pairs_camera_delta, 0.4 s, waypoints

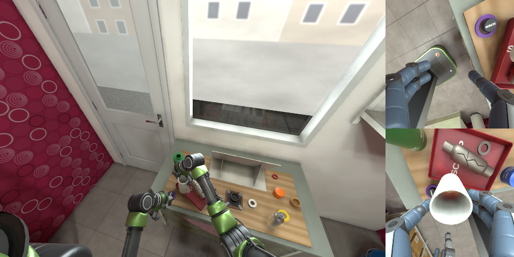R -58 306 828, -1 75 66, 92 26 -28, 56, tips 0 -36 145, 12 37 147, -12 37 146. L -159 437 741, 0 75 66, 72 -45 52, 64, tips 0 41 146, 12 -40 147, -12 -40 147. Base. Camera 982, 0 -75 -66

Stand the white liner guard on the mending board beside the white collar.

R: position x=+114 y=-16 z=+9 rotation rx=-0.3 ry=+9.3 rz=+7.9 grip=-14 thumb thumb_x=+0 thumb_y=+12 thumb_z=-2 index index_x=+0 index_y=-12 index_z=-2 middle middle_x=+0 middle_y=-12 middle_z=-2 | L: position x=+36 y=-16 z=-3 rotation rx=+0.2 ry=+0.5 rz=+0.5 grip=+1 thumb thumb_x=+0 thumb_y=+0 thumb_z=+0 index index_x=+0 index_y=+0 index_z=+0 middle middle_x=+0 middle_y=+0 middle_z=+0 | base forward=+0 left=+0 turn_left=+0.0
